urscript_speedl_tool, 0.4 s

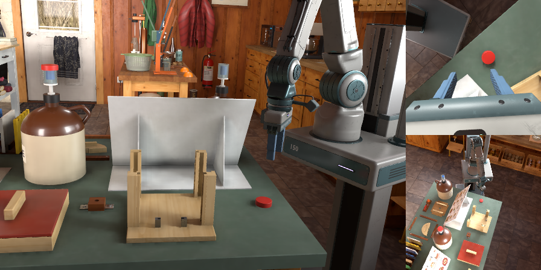R 217 345 1023, 0 100 1, -44 1 -90, 66. Base. Camera 487, 2 29 96, 100 -5 0

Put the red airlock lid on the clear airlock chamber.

speedl(in_tool([-0.001, 0.093, 0.154, -0.01, 0.01, 0.00]), a=5)
rq_move(101)
set_base([0.000, 0.000, 0.000])
